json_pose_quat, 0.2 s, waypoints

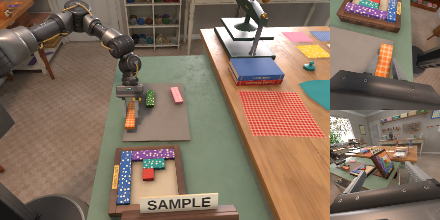R 429 -381 292, 76 65 -7, 65 -75 12, 110. L 459 373 55, 13 -68 -72, -98 -19 0, 36. Base. Camera 708 -221 681, -13 71 -69, 98 17 0
{"right": {"position": [0.429, -0.381, 0.292], "rotation": [0.198, -0.669, -0.297, -0.653], "gripper": 0.110}, "left": {"position": [0.459, 0.373, 0.055], "rotation": [0.236, 0.716, -0.591, 0.287], "gripper": 0.036}, "base": [0.000, 0.000, 0.000]}

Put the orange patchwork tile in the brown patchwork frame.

{"right": {"position": [0.429, -0.382, 0.292]}, "left": {"position": [0.478, 0.351, 0.088], "rotation": [0.236, 0.716, -0.592, 0.287], "gripper": 0.000}}
